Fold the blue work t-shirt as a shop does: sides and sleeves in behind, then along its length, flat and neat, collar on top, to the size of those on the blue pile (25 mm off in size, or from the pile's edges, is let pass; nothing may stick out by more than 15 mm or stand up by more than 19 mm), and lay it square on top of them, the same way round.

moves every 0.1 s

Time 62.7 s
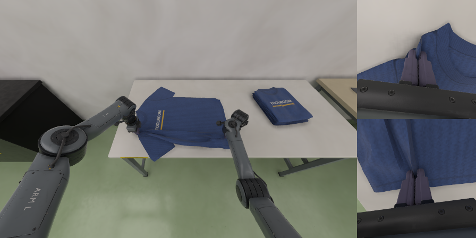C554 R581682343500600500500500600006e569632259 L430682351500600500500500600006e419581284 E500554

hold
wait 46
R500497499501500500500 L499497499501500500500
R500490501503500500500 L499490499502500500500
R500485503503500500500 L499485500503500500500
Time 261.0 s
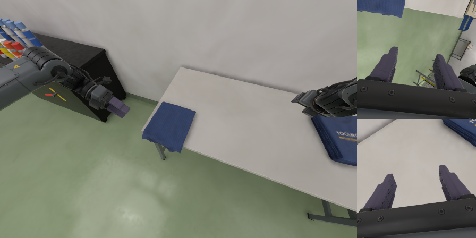C557 R633596328551571549570500428078e628533229 L444604323574562472558421478065e376549266 E506557

hold
R500500500
hold
hold
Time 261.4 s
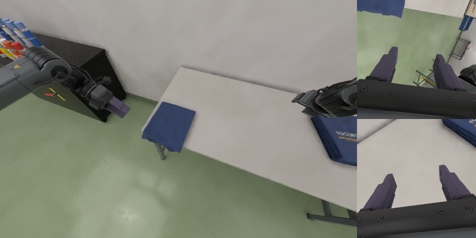C557 R633596328551570549570500428078e628533229 L444604323574562472558421478065e376549266 E506557

E499499
E485496
E457490
E423482
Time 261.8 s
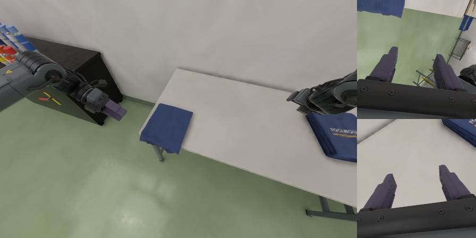C556 R627597336548570553574500433078e628533237 L439604319575562476559421482065e374550258 E502556

E394475
E376471
E374470
E388473
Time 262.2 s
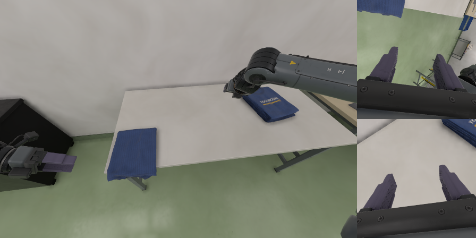C550 R573598377522570567595500469078e615535287 L408606285578562509561421508065e374552202 E478551

E417480
E452489
hold
hold
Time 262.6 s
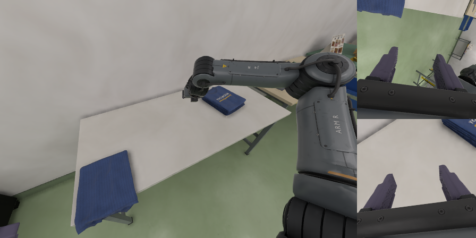C546 R518600393497570571600500504078e588537323 L395608249570562536555421528065e392553159 E457546

hold
hold
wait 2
R500501500 L500501500
R500504500e500504500 L500504500e500504500
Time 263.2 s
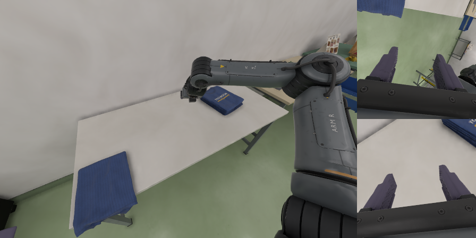C546 R516600393497570571600500505078e587537323 L395608248570562537554421529065e393553158 E457546

R500509500e500509500 L500509500e500509500
R500514500e500514500 L500514500e500514500
R500518500e500518500 L500518500e500518500
R500523500e500521500 L500523500e500522500
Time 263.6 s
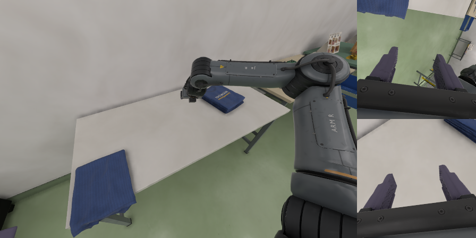C546 R516601393497571571600500504078e587536323 L395608248570562537554421529065e392552158 E457546

R500526500e500523501 L500526500e500524500
R500524500e500523501 L500524500e500523500
R500521500e500522500 L500521500e500521499
R500522500e500522500 L500522500e500522499
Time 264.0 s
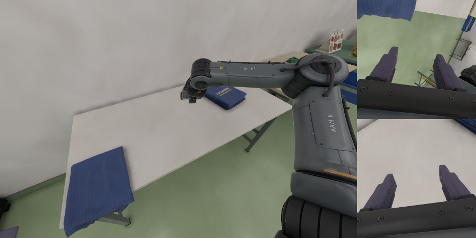C546 R516602393497570571600500504078e587536324 L395609248570562537554421529065e392553158 E457546

R500522500e500522500 L500522500e500522500
R500521500e500522500 L500522500e500522500
R500521500e500521500 L500521500e500522500
R500521500e500521500 L500521500e500521500
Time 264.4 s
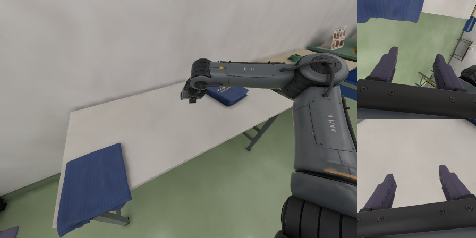C546 R516602393497570571600500504078e587536324 L395609248570561537554421529065e392553158 E457546

R500521500e500521500 L500521500e500521500
R500521500e500521500 L500521500e500521500
R500520500e500521500 L500520500e500520500
R500520500e500521500 L500520500e500520500
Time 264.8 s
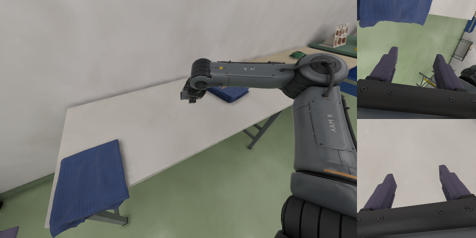C546 R516602393497570571600500505078e587536324 L395609248570562537554421529065e392553158 E457546

R500520500e500521500 L500520500e500521500
R500521500e500521500 L500521500e500521500
R500521500e500521500 L500521500e500521500
R500520500e500520500 L500520500e500521500
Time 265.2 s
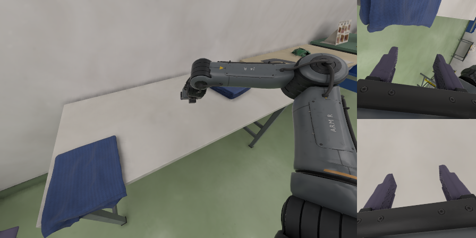C546 R516602393497570571600500504078e587536324 L395609248570562537554421529065e392553158 E457546

R500516500e500518499 L500516500e500518500
R500510500e500514499 L500510500e501513500
R500504500 L500504500
L500501500
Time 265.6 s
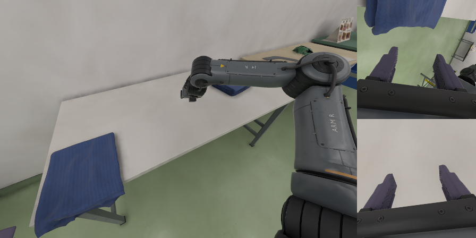C546 R516600393497570571600500505078e587537323 L395607248570562537554421529065e393553158 E457546

hold
hold
hold
R509501505e508508501
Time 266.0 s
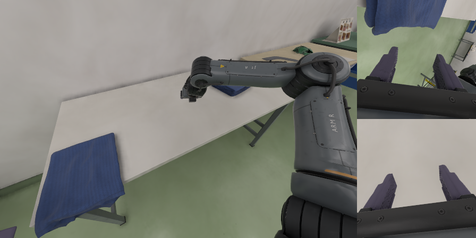C546 R516600393497570571600500505078e587537323 L395608248570562537554421529065e393553158 E457546

R518501511501501500500e517516502
R525501515502502500500
R526500516502502500500e521517499
R528500518502502500500e521520499
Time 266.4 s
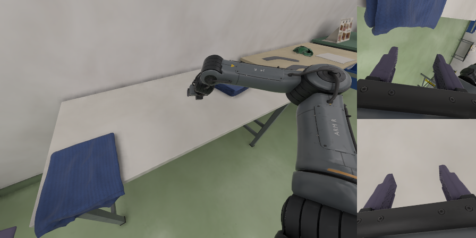C546 R527600400498569573600500502078e595544323 L395608248570561537554421529065e392553158 E457546

R530501520502502499500e521520498
R531501522502502499500e521521497
R532501523503502500500
R533501524503502500500
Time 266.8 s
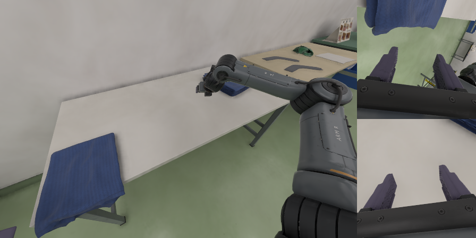C546 R541601409501566575600500499078e604553322 L395608248570562537554421529065e393553158 E457546

R533500525503502500500e516519496
R533500527503503500500e513517496
R533502527503503500500e511512496
R532501528503502500500e509510497
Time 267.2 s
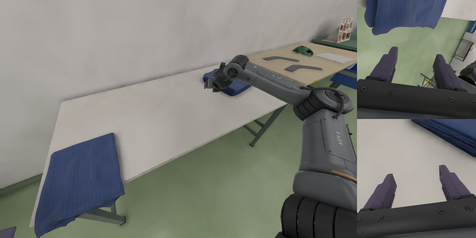C546 R556601421504563577600500495078e610559321 L395608248570562537554421529065e393553158 E457546

R532502529503503500500e506511498
R531502529503503500500e503507499
R531502529503503500500
R529502529504502500500
